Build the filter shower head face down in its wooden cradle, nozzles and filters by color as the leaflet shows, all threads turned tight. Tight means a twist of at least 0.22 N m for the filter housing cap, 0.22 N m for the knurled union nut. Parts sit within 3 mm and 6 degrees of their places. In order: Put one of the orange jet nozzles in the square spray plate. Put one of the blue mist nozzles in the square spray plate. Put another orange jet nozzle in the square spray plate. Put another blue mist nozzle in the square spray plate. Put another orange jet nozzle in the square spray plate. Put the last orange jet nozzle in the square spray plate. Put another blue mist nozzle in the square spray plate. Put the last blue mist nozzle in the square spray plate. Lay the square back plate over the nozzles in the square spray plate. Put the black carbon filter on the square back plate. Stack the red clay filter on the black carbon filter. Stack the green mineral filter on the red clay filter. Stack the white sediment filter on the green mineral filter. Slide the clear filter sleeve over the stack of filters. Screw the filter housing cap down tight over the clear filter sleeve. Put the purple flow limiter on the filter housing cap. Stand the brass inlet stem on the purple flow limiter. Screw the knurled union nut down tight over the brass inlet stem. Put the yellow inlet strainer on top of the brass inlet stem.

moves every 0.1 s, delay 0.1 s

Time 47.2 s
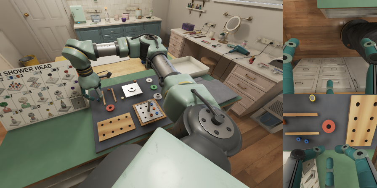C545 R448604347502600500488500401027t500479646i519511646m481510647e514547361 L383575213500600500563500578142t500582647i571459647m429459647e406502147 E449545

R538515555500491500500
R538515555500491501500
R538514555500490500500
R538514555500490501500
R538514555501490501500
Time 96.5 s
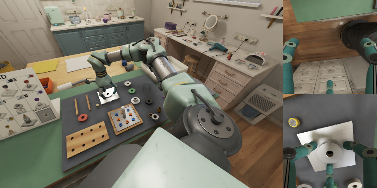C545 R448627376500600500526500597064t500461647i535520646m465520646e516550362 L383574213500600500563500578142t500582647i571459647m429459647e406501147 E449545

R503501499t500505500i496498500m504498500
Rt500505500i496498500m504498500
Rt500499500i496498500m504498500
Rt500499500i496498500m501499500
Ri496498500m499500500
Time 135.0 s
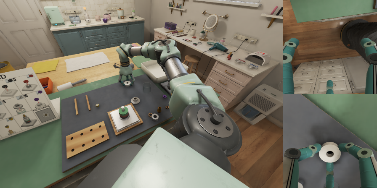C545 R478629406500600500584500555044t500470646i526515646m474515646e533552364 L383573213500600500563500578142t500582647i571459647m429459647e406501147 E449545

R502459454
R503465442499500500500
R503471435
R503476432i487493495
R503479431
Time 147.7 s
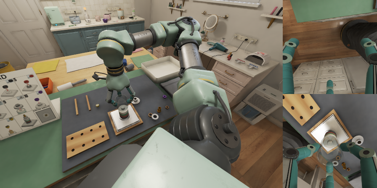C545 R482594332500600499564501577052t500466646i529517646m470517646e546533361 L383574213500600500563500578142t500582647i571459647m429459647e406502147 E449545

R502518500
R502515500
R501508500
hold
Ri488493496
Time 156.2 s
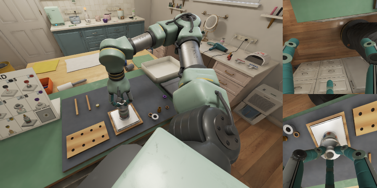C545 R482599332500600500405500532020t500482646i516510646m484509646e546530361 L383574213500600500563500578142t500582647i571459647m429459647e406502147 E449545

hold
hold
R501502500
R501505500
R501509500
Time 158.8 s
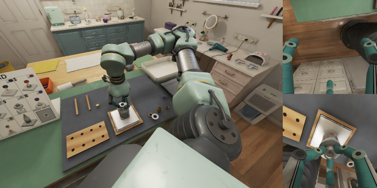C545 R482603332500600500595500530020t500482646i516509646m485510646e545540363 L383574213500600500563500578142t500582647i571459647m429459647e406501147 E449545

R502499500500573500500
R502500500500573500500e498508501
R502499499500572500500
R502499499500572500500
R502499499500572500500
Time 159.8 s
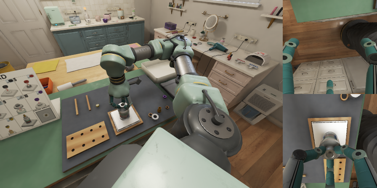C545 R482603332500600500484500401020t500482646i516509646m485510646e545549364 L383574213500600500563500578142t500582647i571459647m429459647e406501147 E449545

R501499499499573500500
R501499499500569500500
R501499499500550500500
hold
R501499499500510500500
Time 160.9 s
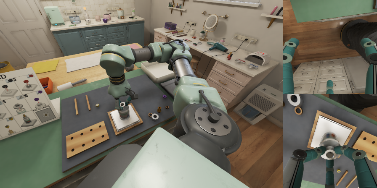C545 R482603332500600500406500465021t500482646i516510646m484509646e544553364 L383573213500600500563500578142t500582647i571459647m429459647e406501147 E449545

R501500499500492500500t500497500i502501500m498501500
R501500499500476500500t500497499i503501499m498501499
R501499500500459500500t500492500i507504500m494504500
R501499500500443500500t500484500i515508500m486509500
R501499500500435500500t500483501i515508501m485509501
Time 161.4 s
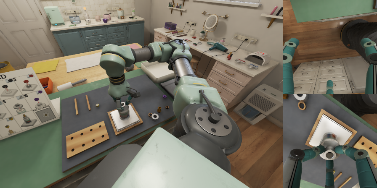C545 R482603332500600500416500446030t500477646i520512646m480511646e544552364 L383574213500600500563500578142t500582647i571459647m429459647e406501147 E449545

R501499499500432500500
R501498499500431501500
R501499499500431501500e502487499
R501499499500430500500
R501499499500430500500
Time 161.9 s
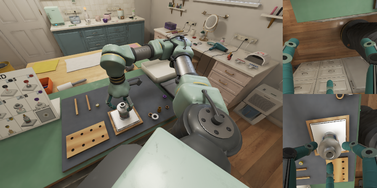C545 R482603332500600500494500400063t500460647i534520646m466520647e545548364 L383574213500600500563500578142t500582647i571459647m429459647e406501147 E449545

R500499499500430500500
R501499500500430500500
R501498500500430500500
R501498500500430500500
R501499499500431500500
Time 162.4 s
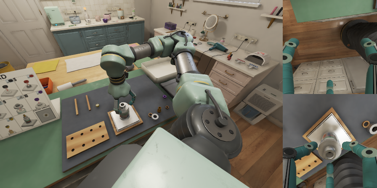C545 R482604332500600500580500441063t500460647i534520646m466520647e545544364 L383574213500600500563500578142t500582647i571459647m429459647e406501147 E449545

R501500499500431500500
R501500499500431500500e499490499
R501501499500430500500
R501501499500430500500
R501502499500430500500
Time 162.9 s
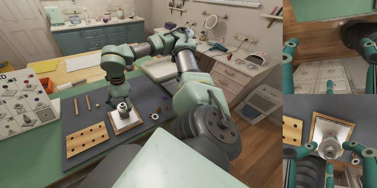C545 R482604332500600500594499534063t500460647i534520646m466520647e545540363 L383574213500600500563500578142t500582647i571459647m429459647e406501147 E449545

R501501500500430501500
R501502500499430500500
R501501500499430500500e498491498
R501502499500430500500
R500501499500430501500
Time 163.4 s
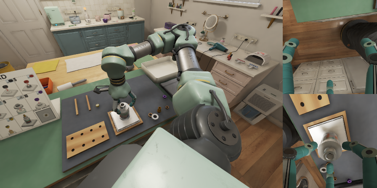C545 R482605332500600500523500597063t500460647i534520646m466520647e545538363 L383574213500600500563500578142t500582647i571459647m429459647e406502147 E449545

R501502499500431501500
R501501500500431500500
R501502499500431500500
R501501499500434500500e496490498
R501501499500452500500
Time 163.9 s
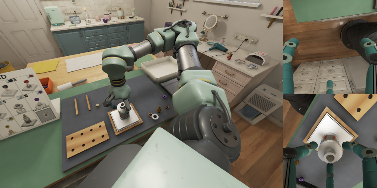C545 R482606332500600500432500573063t500460647i534520646m466520647e544535362 L383574213500600500563500578142t500582647i571459647m429459647e406501147 E449545

R501500500500473500500
hold
hold
hold
hold
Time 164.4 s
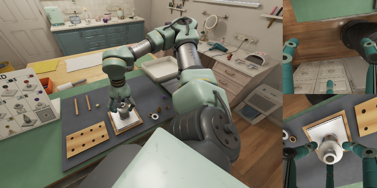C545 R482607332500600500408500539063t500460647i534520646m466520647e544533362 L383574213500600500563500578142t500582647i571459647m429459647e406501147 E449545

Rt500506500i496498500m505497500
R501498499500501500500
R501498499500502500500i496498500
R501498499500506500500i496498500m505497500
R501499499500518500500t500503499i497498499m504498499
R501499499500532500500t500510497i490494497m511493496
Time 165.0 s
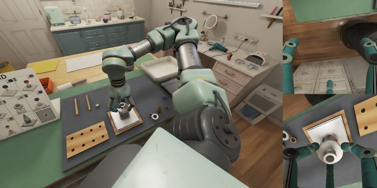C545 R482606332500600500409500542055t500465647i531518647m470518647e544533362 L383574213500600500563500578142t500582647i571459647m429459647e406501147 E449545

R501499499500549500500t500516495i483490494m518489493
R501499499501560500500t500517494i480489492m520487491
R501499499501567500500t500516495i481490493m519487492
R500499499500570500500
R501499500500571500500
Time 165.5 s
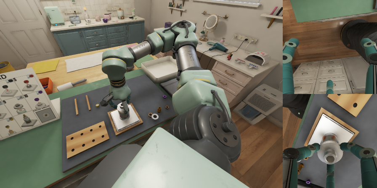C545 R482607332500600500461500592051t500467646i530517646m471518646e544536362 L383574213500600500563500578142t500582647i571459647m429459647e406501147 E449545

R501499500500571500500m518486492e499506501
R501498500500571500500
R501498500500571500500
R501499500500571500500
R501499500501571500500
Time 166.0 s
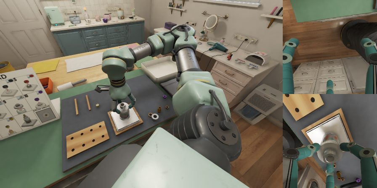C545 R482607332500600500556500583051t500466646i530517646m471517646e545539363 L383574213500600500563500578142t500582647i571459647m429459647e406501147 E449545

R501499500501571500500
R501498499500571500500
R501499499500571500500
R501499499500571500500
R502499499500571499500e498506501
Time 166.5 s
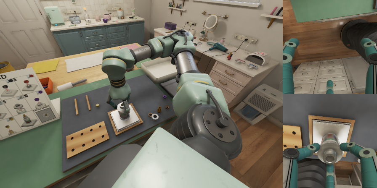C545 R482607332500600500600500497051t500466646i529517646m471517646e545544363 L383574213500600500563500578142t500582647i571459647m429459647e406501147 E449545

R502499499500571500500
R502499499500571500500
R501499499500571500500
R501498499500571500500i481491493
R501499499500571500500
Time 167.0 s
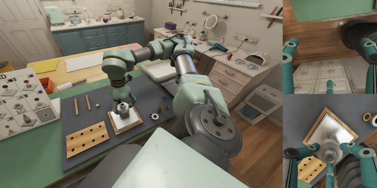C545 R482607332500600500551500414051t500466646i529517646m471517646e545547364 L383574213500600500563500578142t500582647i571459647m429459647e406501147 E449545

R501499499500571500500
R501499499500571500500
R501498499499571500500
R501499499499571500500
R501499499500571500500e499509501
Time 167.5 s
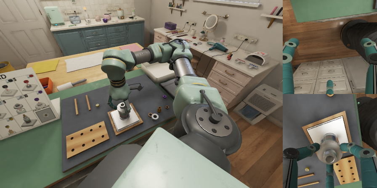C545 R482607332500600500455500411051t500466646i529517646m470517646e544552364 L383574213500600500563500578142t500582647i571459647m429459647e406501147 E449545

R501499499500567500500
R501498499500548500500
R501498499500527500500
hold
hold
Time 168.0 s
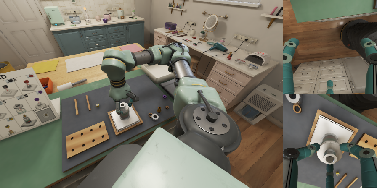C545 R482607332500600500407500462051t500466646i529517646m470517646e544555364 L383574213500600500563500578142t500582647i571459647m429459647e406501147 E449545

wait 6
Rt500508498i491495497m510493497
R501498499500499500500t500499500i499500500m501500500
R501498499500497500500t500498500i501501500m499501500
R501498499500492500500t500497500i502501500m498501500
R501498499500476500500t500497500i503502500m497502500
R501498500500458501500t500496500i504502500m497502500
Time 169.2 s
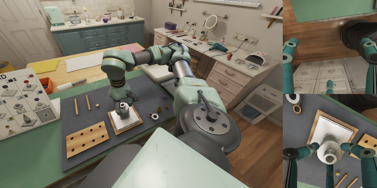C545 R482607332500600500408500460056t500464647i530519646m468518647e544555364 L383574213500600500563500578142t500582647i571459647m429459647e406501147 E449545

R501499500500443501500
R501499500500436500500
R501499499500432500500
R500499499500431500500i501500500
R500499499500430500500
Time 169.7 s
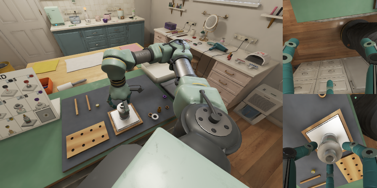C545 R482607332500600500458500409064t500460647i534520646m465520647e544552364 L383574213500600500563500578142t500582647i571459647m429459647e406501147 E449545

R501498499500431500500e498486499
R501498499500430500500
R501498500500431501500
R501499499500430500500
R501499500500431500500
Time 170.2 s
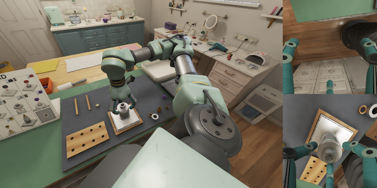C545 R482606332500600500553500415064t500460647i534520646m465520647e544547364 L383574213500600500563500578142t500582647i571459647m429459647e406501147 E449545

R501499499500430500500
R501498500500430500500
R501498499500430500500
R501498499500431501500e499488498
R501499499500431500500
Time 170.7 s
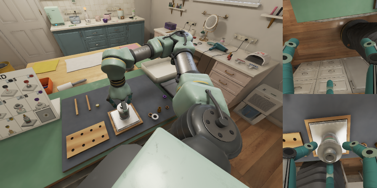C545 R482606332500600500600500497064t500460647i534520646m465520647e544544364 L383574213500600500563500578142t500582647i571459647m429459647e406501147 E449545

R501499499500431500500
R501499500500430500500
R501499500500430500500
R501498500499430500500
R501498499500431500500
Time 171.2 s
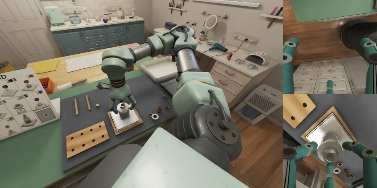C545 R482606332500600500558500582064t500460647i534520646m465520647e544539363 L383574213500600500563500578142t500582647i571459647m429459647e406501147 E449545

R500498499500431500500
R501499499500430500500e497489498
R501499499500430500500
R501499500500430500500
R501498500500431500500
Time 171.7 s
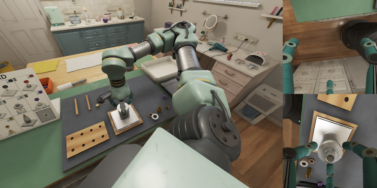C545 R482606332500600500464500593064t500460647i534520646m465520647e544536362 L383574213500600500563500578142t500582647i571459647m429459647e406501147 E449545

R501498500500434500500
R501498499500452500500
R501499499
hold
R501499500500498500500
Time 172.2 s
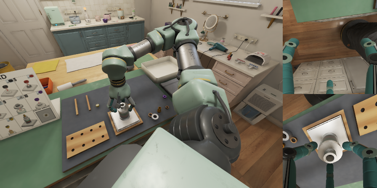C545 R482606332500600500408500539064t500460647i534520646m465520647e544533362 L383574213500600500563500578142t500582647i571459647m429459647e406501147 E449545

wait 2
R501499499
hold
Rt500504500i497498500m504497500
Rt500505500i496497500m505497500
R501499499500501500500t500505500
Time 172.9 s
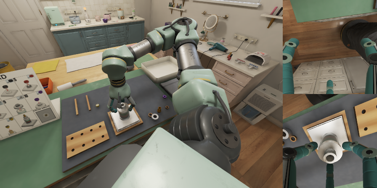C545 R482606332500600500407500538061t500462647i533520646m467519647e544533362 L383574213500600500563500578142t500582647i571459647m429459647e406501147 E449545

R501499499500502500500t500505500i496498500m505497500
R501499499500505500500t500505500i496498500m501500499
R501499499500517500500t500503500i497498500m504497499
R501499499500532500500t500508497i490494497m512493496
R500499500500549500500t500514495i483490494m519488493e499504501
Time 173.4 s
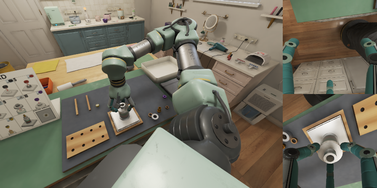C545 R482606332500600500412500547054t500466647i531517647m469519647e544533362 L383574213500600500563500578142t500582647i571459647m429459647e406501147 E449545

R500499500500561500500t500516494i480489492m521486491
R500499499500568500500t500515495
R501499499500570500500i481491493m519487492
R501499499500571500500
R501499499500571500500
